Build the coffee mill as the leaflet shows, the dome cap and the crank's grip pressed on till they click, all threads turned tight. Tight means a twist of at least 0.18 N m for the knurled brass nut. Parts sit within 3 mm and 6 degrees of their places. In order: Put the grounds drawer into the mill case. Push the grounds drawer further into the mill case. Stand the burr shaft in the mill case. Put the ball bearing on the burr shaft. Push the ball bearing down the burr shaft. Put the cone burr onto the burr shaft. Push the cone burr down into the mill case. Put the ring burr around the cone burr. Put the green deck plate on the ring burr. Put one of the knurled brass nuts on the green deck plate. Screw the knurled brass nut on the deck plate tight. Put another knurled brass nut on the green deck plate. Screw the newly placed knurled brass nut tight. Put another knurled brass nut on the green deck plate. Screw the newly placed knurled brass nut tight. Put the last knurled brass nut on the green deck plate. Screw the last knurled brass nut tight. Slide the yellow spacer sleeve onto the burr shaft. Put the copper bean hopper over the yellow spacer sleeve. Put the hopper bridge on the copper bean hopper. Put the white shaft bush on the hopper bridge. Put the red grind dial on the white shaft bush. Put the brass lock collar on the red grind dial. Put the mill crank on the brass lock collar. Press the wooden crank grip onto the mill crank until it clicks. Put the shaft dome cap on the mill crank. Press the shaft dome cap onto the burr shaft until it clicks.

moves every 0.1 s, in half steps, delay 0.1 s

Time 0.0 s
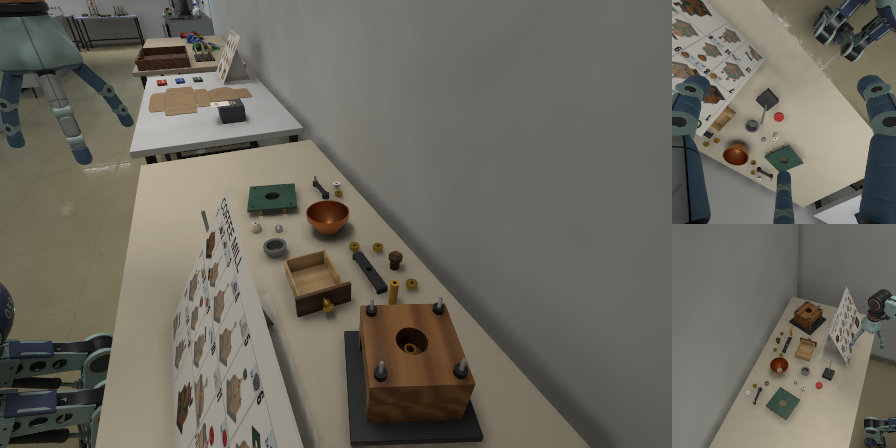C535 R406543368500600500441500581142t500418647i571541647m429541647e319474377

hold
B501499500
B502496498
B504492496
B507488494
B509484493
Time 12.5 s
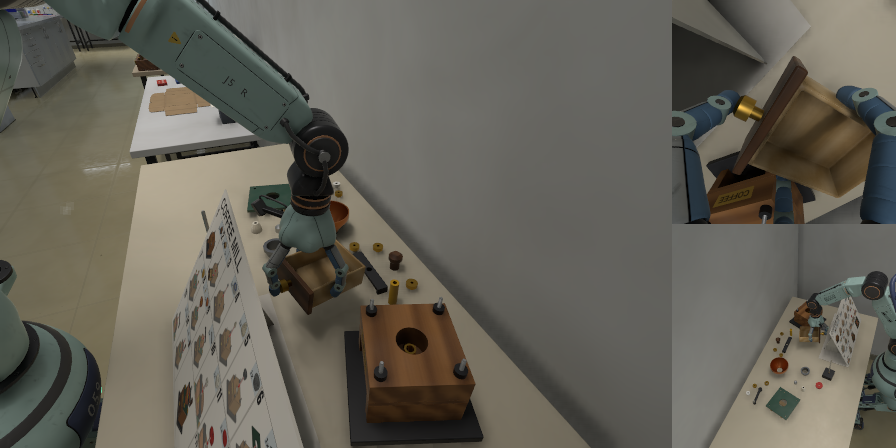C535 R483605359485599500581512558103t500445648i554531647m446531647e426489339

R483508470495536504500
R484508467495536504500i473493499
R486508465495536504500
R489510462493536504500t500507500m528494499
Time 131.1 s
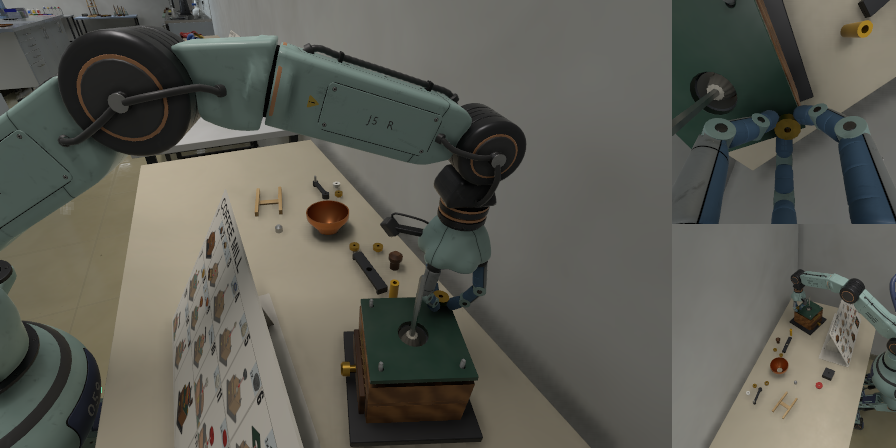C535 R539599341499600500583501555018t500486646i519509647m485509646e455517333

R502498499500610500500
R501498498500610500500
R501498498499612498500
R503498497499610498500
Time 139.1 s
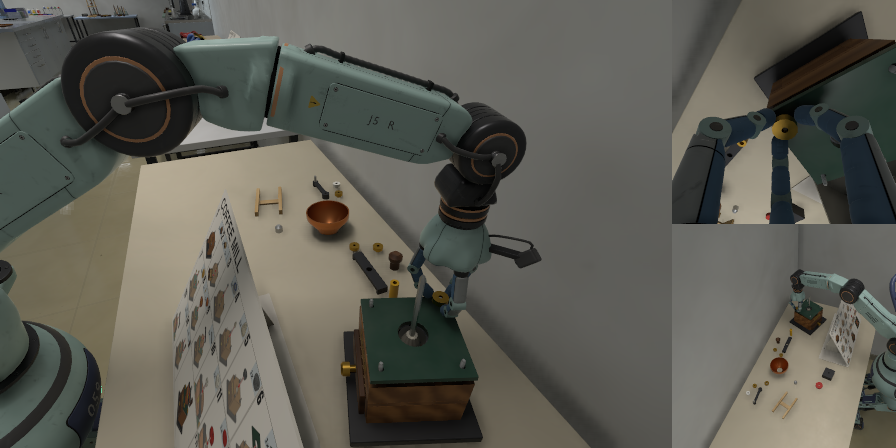C535 R540599342500600500420500440026t500481646i520510647m479507647e455518333

R498500501500388500500t500498500i500501500m501502500
R498500499500388500500t500498500m501503500
R499500498500390500500i499501500
R499500498500390500500m501502500
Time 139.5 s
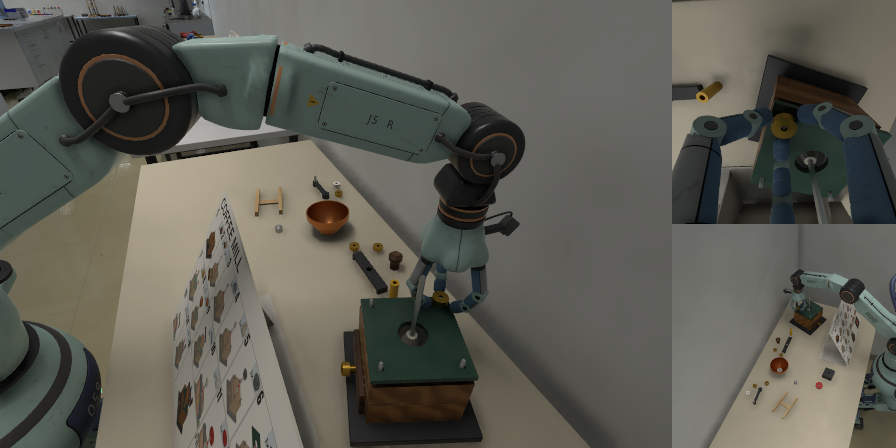C535 R539599342499600500492500400030t500478646i521511647m479510647e455518333

R499500498500390500500t500499500
R499500498500388500500
R499500498500388500500
R499500498500390500500
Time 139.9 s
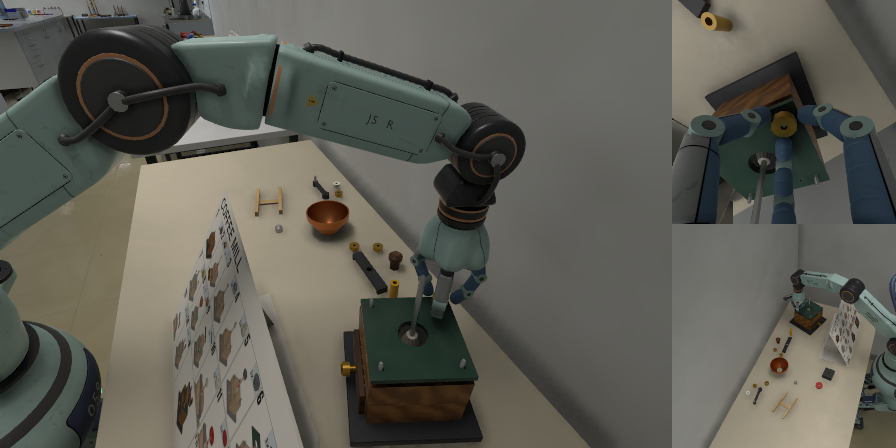C535 R539599341499600500560500420031t500477646i521512647m480512647e455517333

R501500498500390500500
R501500498500388500500
R502500499500390500500
R502500499500388500500
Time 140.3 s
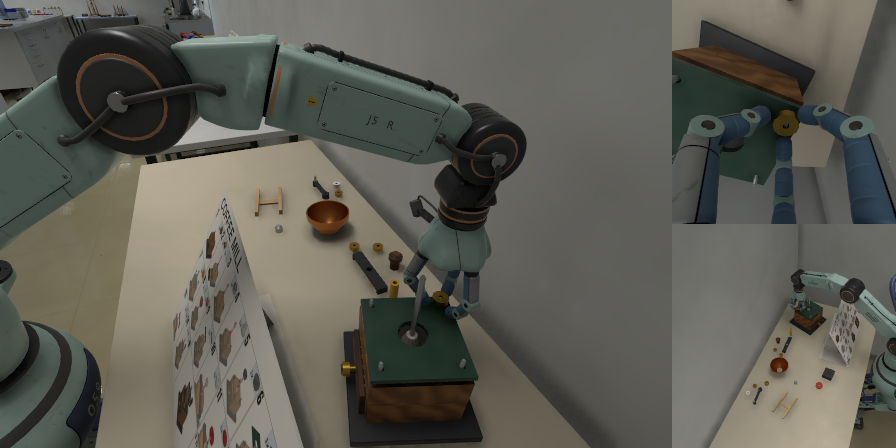C535 R539599341500600500600500501031t500477646i521512647m480512647e455517333

R502500499500388500500
R502500499500388500500
R502500499500390500500
R502500501500388500500
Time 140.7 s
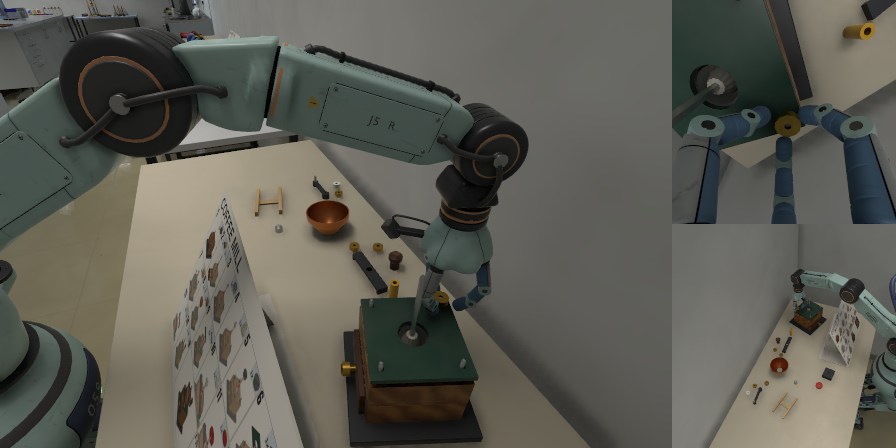C535 R540599341499600500566500575032t500477646i521512647m480512647e455518333

R501500502500388500500
R501500502499388498500
R501500502499388498500
R501500502500388500500
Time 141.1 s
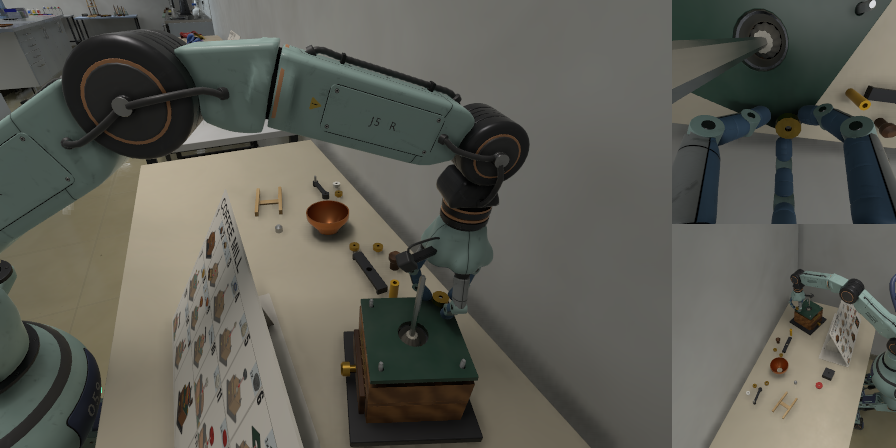C535 R540599341500600500489500599031t500477646i521512647m480512647e455518333

R501500502500388500500
R501500502500390500500t500504500i495497500m504498500
R501500502500388500500
R501500502500398500500t500504500i495497500m504497500
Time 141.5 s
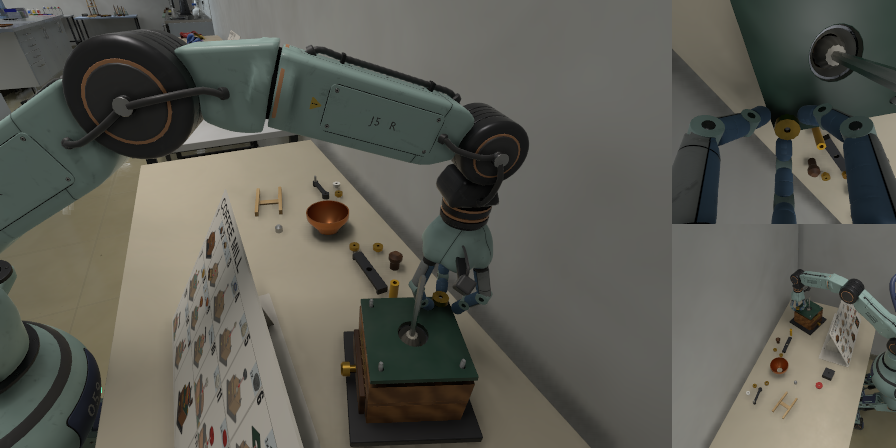C535 R540599341500600500418499558030t500477646i520512647m480511647e455518333

R500500500500438500500t500504500i499499499m501500500
R500500500499478498500t500504500
Rt500504500
R500500500t500504500m501500499
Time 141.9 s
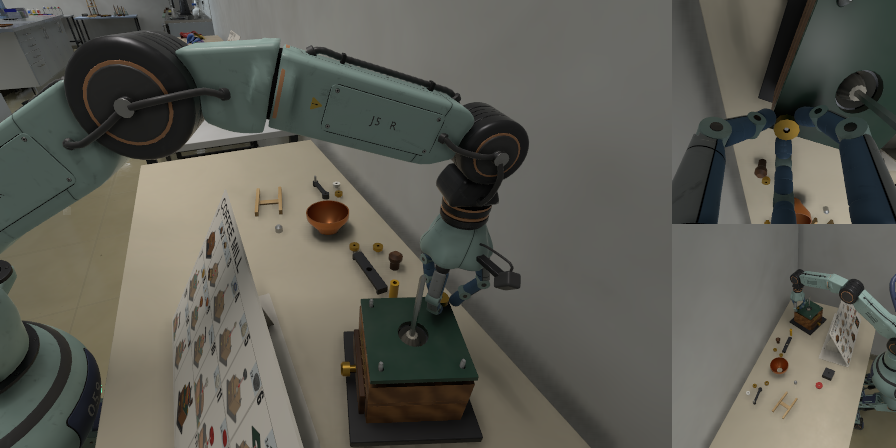C535 R540599341500600500401500512023t500483646i518510647m482510647e455518333

R500500500500508500500t500501500i497498499m504498499
R499500498501546502500t500504497i492495496m509495496
R499500498501586502500t500508495i487493493m514492493
R501500498500604500500t500510495i485493493m514491492
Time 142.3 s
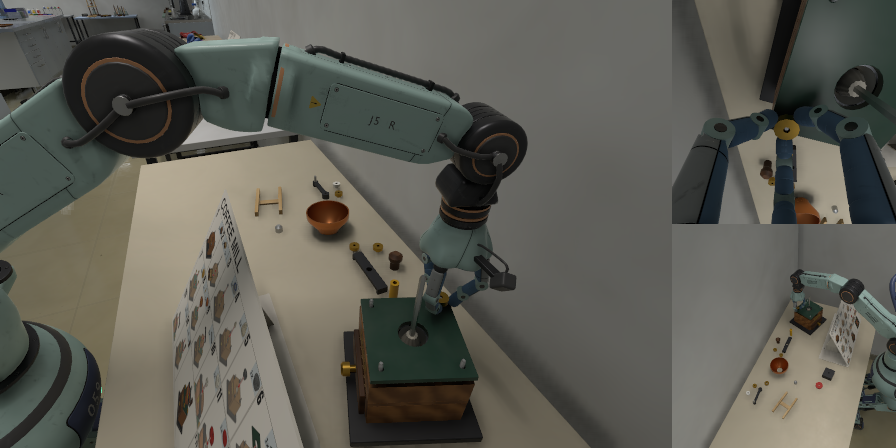C535 R540599341500600500404500526021t500484646i517509646m483510647e455518333

R501498498500610500500i486494494
R501498498500610500500
R501498498500608500500t500508496m513490493
R502498499500608500500i485494493
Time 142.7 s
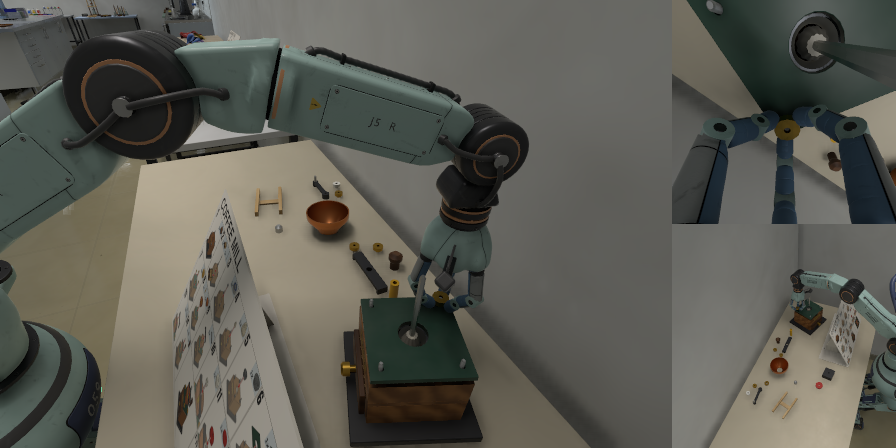C535 R540599341499600500452499587019t500486645i517509646m484511646e455518333

R502498499500610500500
R501498498500608500500
R501498498499608498500i484496493m511490494
R501498498499608498500
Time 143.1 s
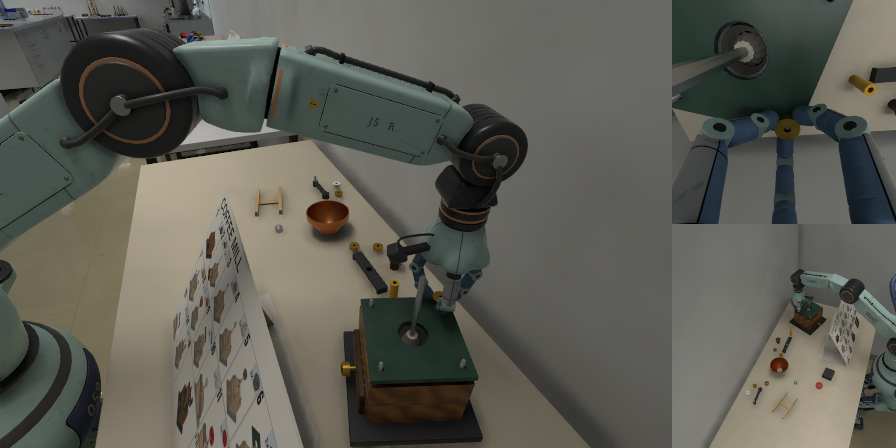C535 R539599341499600500531500595019t500486645i518508646m485510646e455518333

R501498498500608500500
R501498498500610500500
R501498498500610500500
R501498498500610500500i483497493
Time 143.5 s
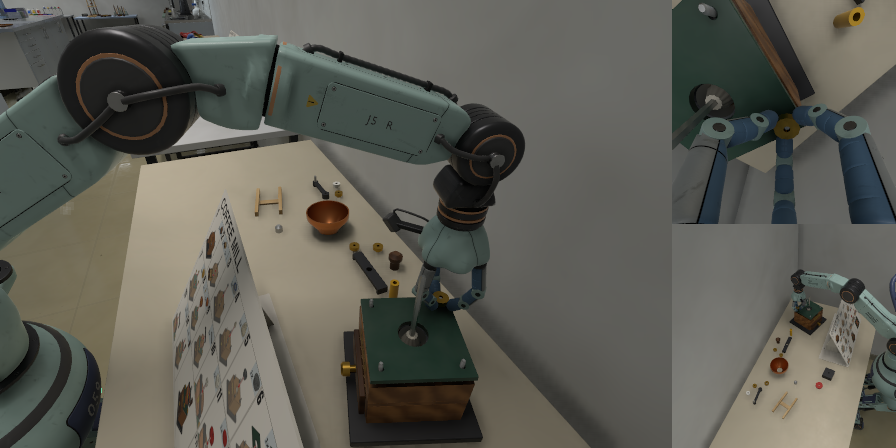C535 R539599341499600500590500543019t500485646i518508646m485509646e455517333

R501498498500610500500
R501498498500608500500
R501498498500608500500i482500493m510490494
R501498498500596500500
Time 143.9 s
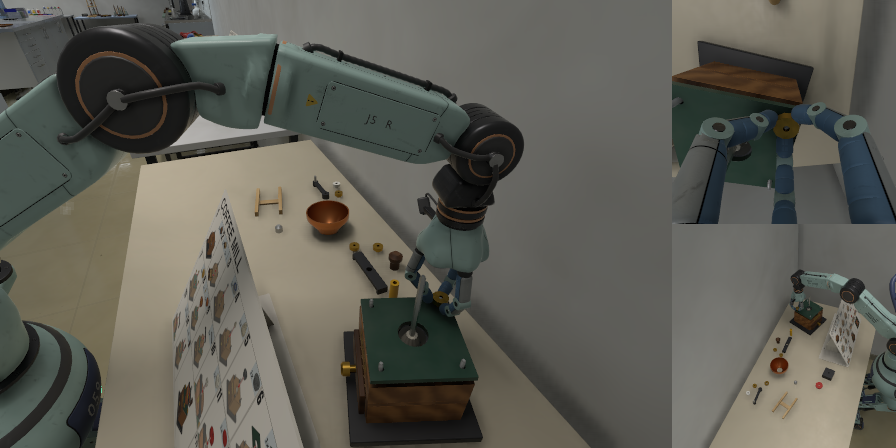C535 R539599341499600500593501463019t500485646i519506646m485510646e455517333

R503498497499586498500i480502492
R504500499499578498500i481499492m508494495
R502498499500578500500
R501498498500578500500t501511495i484495493m510497496
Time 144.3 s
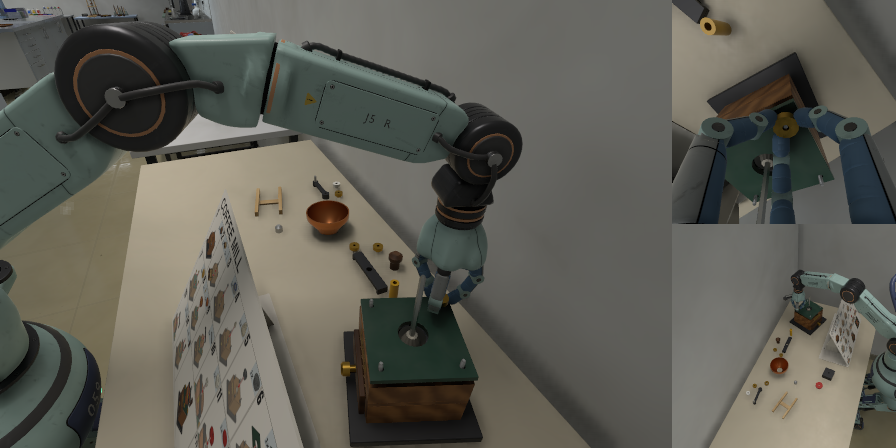C535 R539599342500600500551500414018t500484646i516510646m485505646e454517333

R503500497500572500500
R503498497500546500500
hold
Rt501510495i484495492
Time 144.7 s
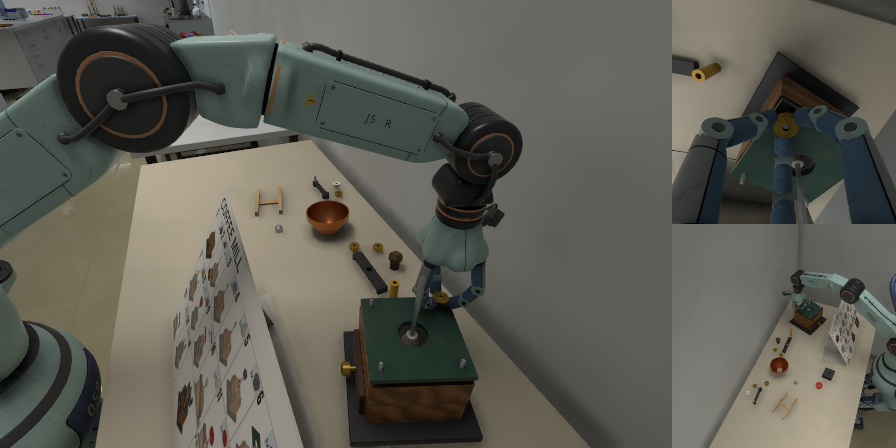C535 R539599342500600500508500400019t500484646i517510646m485507646e454517333

hold
R503500497500506500500t501513494i482493491m512493494
R503500497500534500500t501515493i480492489m514492492
R503498497500562500500t501515493i479492489
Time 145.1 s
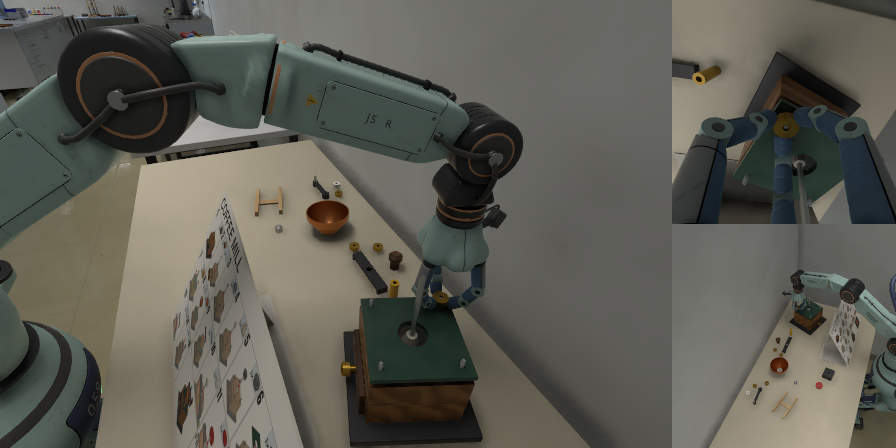C535 R539599342500600500503501400018t500484646i517509646m485507646e455517333

R503498497498576501500t501515493
R503500497498578501500t501515492m513489491
R501500498500578500500t501515493i479497490m514486491
R501498496499572498500t501514492i479500490m513483490
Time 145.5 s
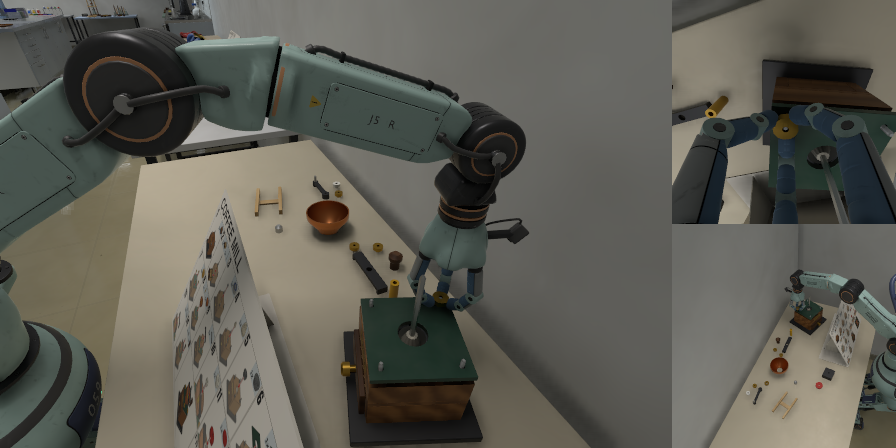C535 R539599342499600500453500412018t500485646i517504646m486512646e455518333

R499498496499546498500t501514492i478502490m511480490
R499498498500518500500t501514492i478504490m511479490
Rt501514493i477504490m510478490
Rt501514493i477505490m510477490
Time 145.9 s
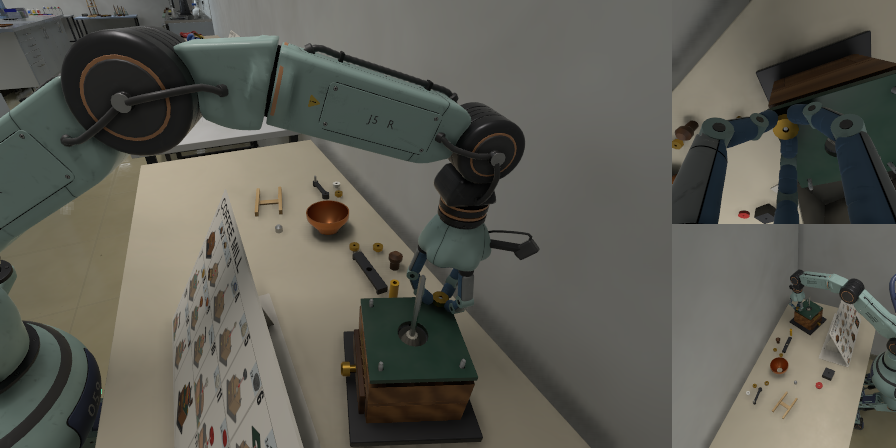C535 R540599342500600500426500432018t500485646i517503645m487514646e455518333

R499498498500494500500t501511495i483501493m510484492
R498498499500460500500t500504498i494501498m503494498
R498498499499422498500t500499500i501500500m499501500
R498500499499404498500t500497500i503501500m498503500
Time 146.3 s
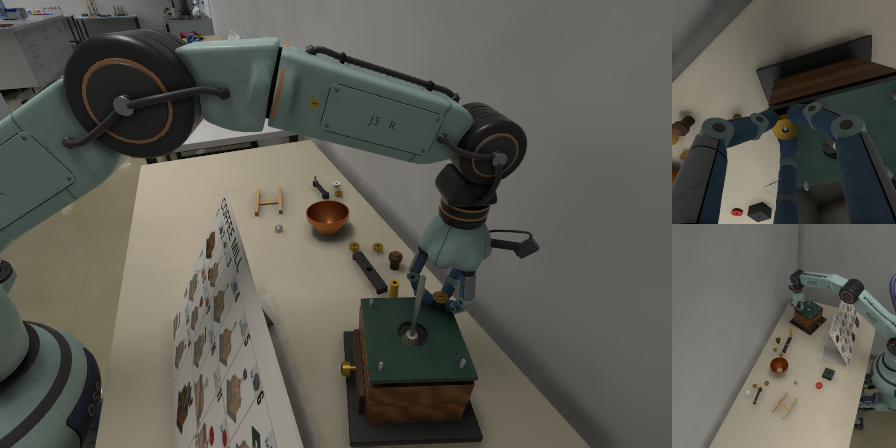C535 R540599342499600500435500424019t500484646i517503645m486513646e455518333

R498500499500402500500t500496500i504501500m498504500
R497500497498402501500
R497500497498402501500t500499499i502501500m499501500
R498500499500402500500
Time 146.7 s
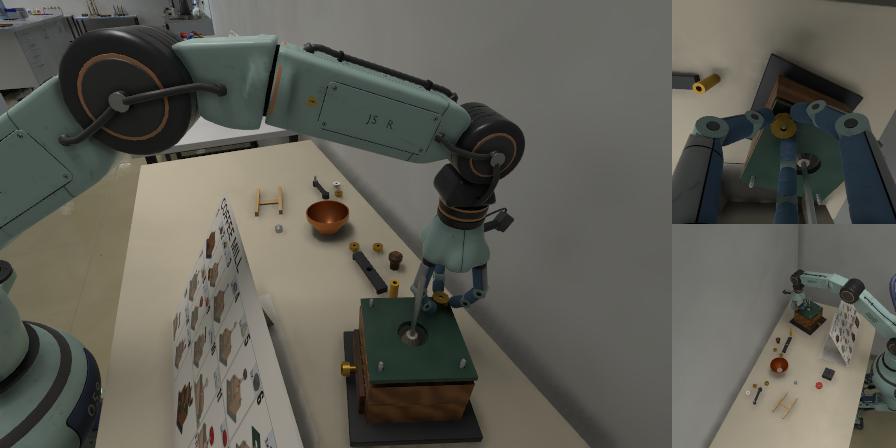C535 R539599341500600500502500400027t500479646i520505646m483516646e455517333

R499500498500402500500
R499500498500402500500
R499500498500400500500
R501500498500402500500
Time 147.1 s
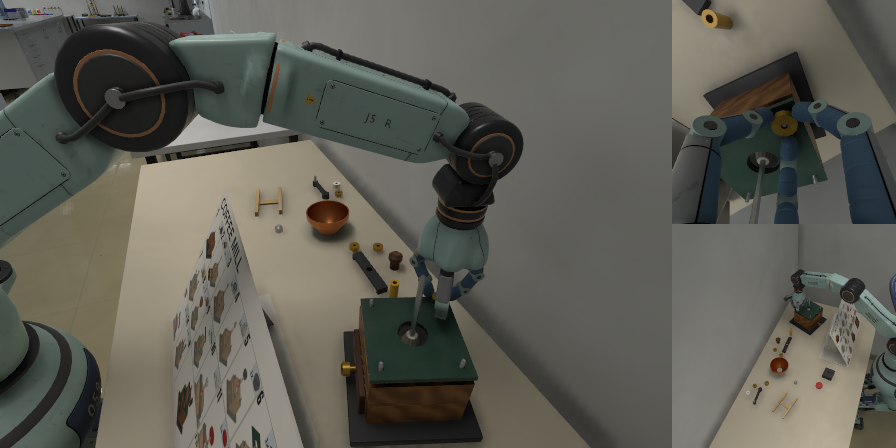C535 R539599341500600500569500428028t500479646i522505646m483516646e454517333

R502500499500402500500
R500500500500402500500
R500500500498402501500t500502501i494504501m502493500
R501500498498402501500i498506501
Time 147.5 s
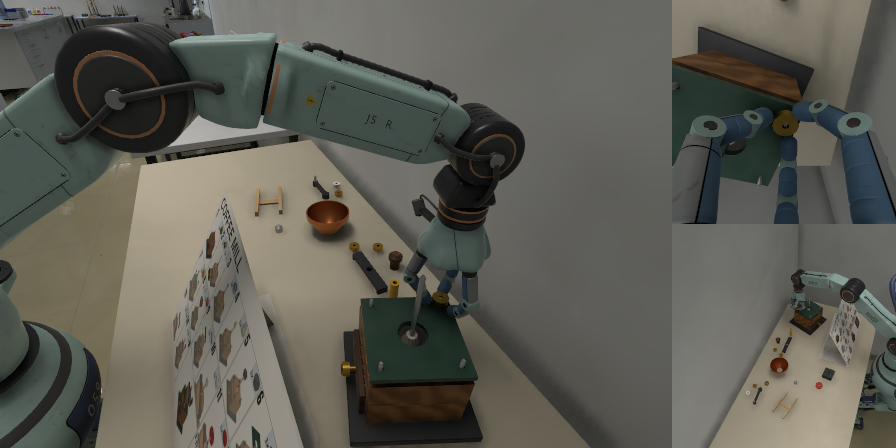C535 R539599341500600500600500494029t500479645i522506646m483516646e454517333

R501500498500408500500t500503501m502494500
R501500498500444500500t500504500m503496500
R500500500500480500500t500505500m504497500
Rt500505500m504497500
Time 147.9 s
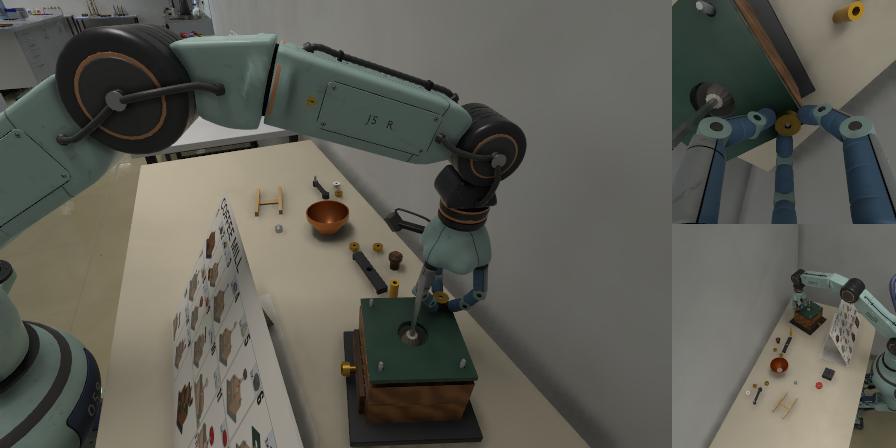C535 R539599340500600500585500552023t500483647i521512647m485509647e455517333

Rt500501499i498499499m501499499
Rt500504498i493495497m506496497
Rt500508495i487492494m511494493
R501500502t500511495i485491493m514492492
Rt500507497i490495496m509495495
R499500502
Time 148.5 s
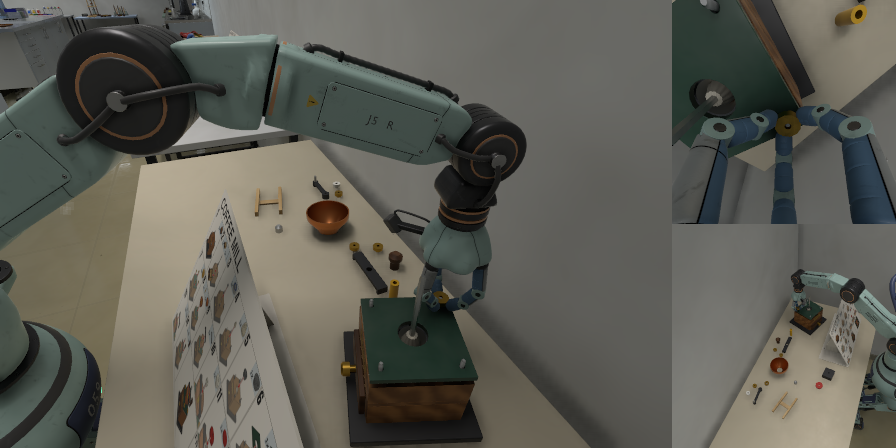C535 R539599340500600500585500553018t500485646i519511646m487507646e455517333

hold
Rt500508497m510495495
Rt500509496i489494495m511494494
R501500502500516500500t500513493i483491491m517491490
R499500502500546500500t500514492i482490490m518490489
R499500502500568500500i481490490
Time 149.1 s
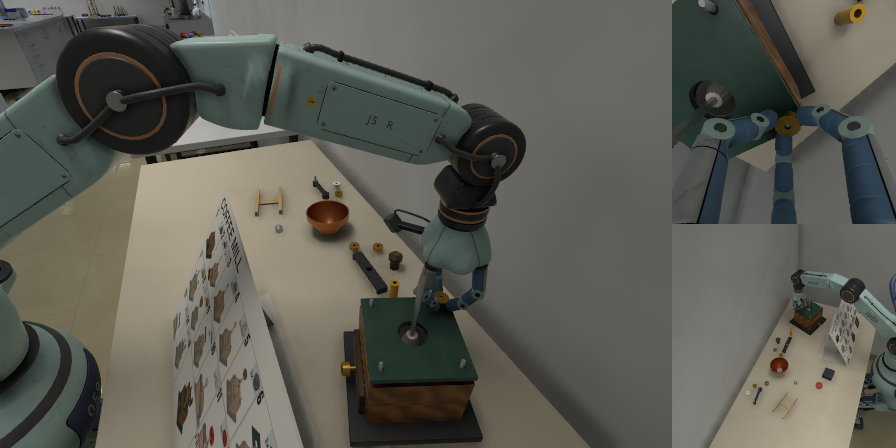C535 R539599340500600500587500550018t500485646i519510646m488507646e455517333

R499500504500576500500i479492490m516488489
R500500506500576500500i477495490
R499500504500576500500i477499490m514484489
R501500502502576499500i478501492m513481489
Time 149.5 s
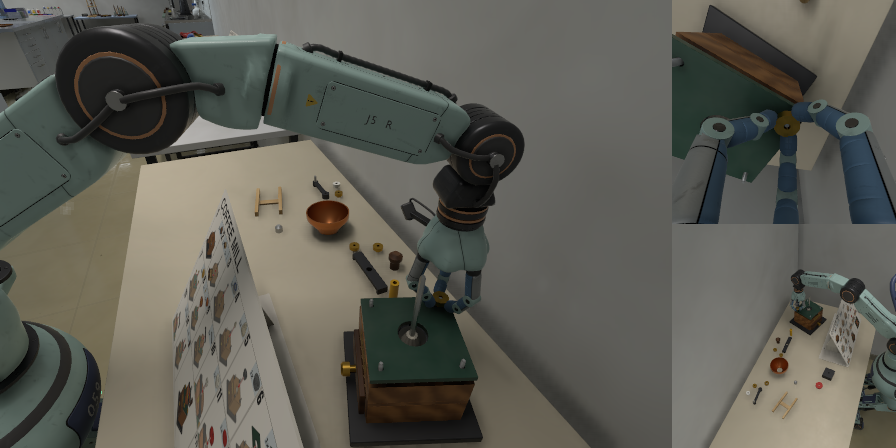C535 R539599341500600500600500499019t500485646i521505646m490512646e455517333

R501500502502578499500i478501492m512478489
R501500504500576500500
R504500505500576500500i477500490m514484489
R503500503500560500500i476502490
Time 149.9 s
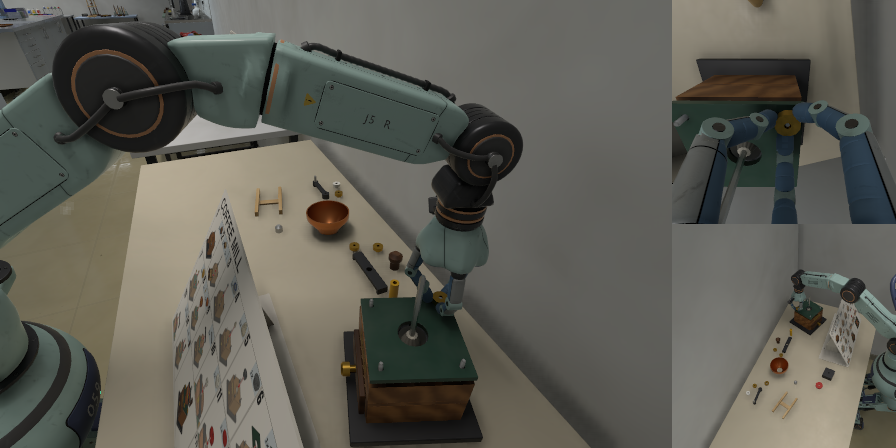C535 R538599341499600500585500447018t500484646i521506646m488508646e454517333

R502500499500530500500t500515493i478504492m515481488
R502500499i478506492m514478487
hold
Ri477507492m514476487
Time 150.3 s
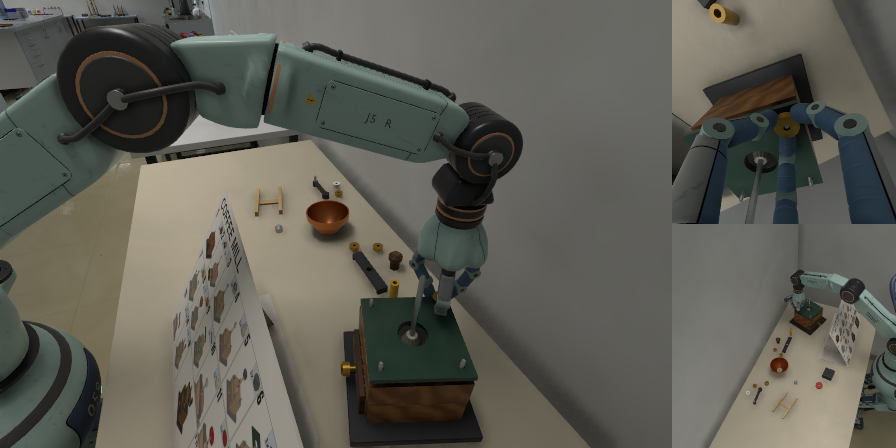C535 R538599342499600500568500427018t500485646i519505646m487512647e454517333

Rt500507496i489502496m509490494
Rt500499500i500499500m501500500
Rt500496501i502500500m501509501
Rt500495500i503502500m499508500
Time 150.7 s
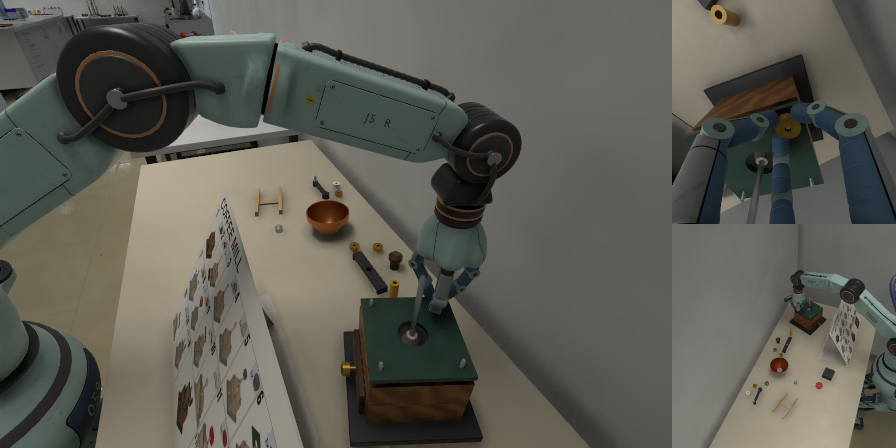C535 R538599342499600500568500427020t500485646i521504646m484506647e454517333

Rt500490500i506507500m493508499
Rt500490500i506509500m492505499
Rt500493501i501506501m494502500
Rt500498501i498503501m497499501
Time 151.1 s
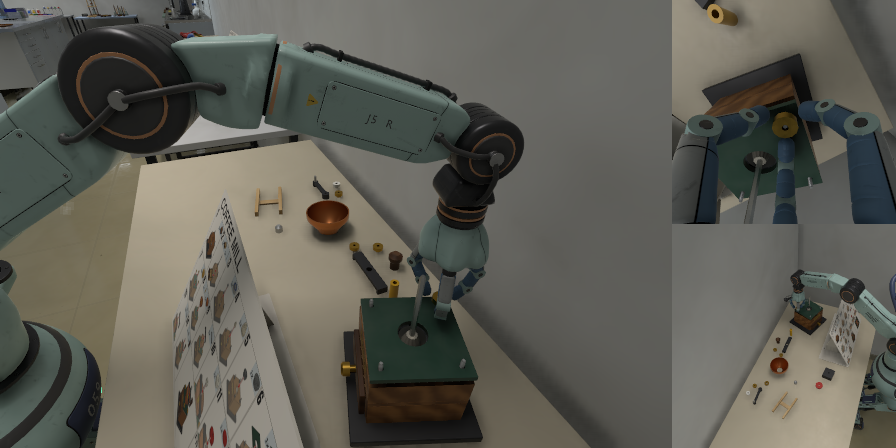C535 R539599341499600500568500426038t500474646i526511646m478515646e455517333

Rm499498500
Rt500501500
hold
hold
R502484499
